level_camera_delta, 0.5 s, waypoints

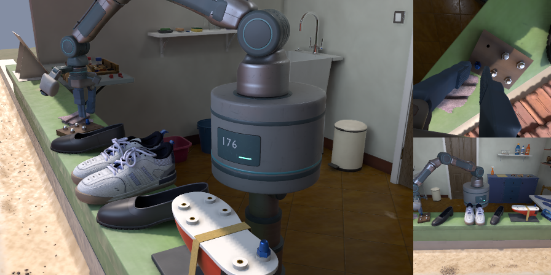R -461 406 1463, 1 100 0, -52 0 -85, 23. Base. Camera 470, 0 33 95, 100 1 0

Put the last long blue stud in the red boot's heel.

R499509500500545499500 B500500500
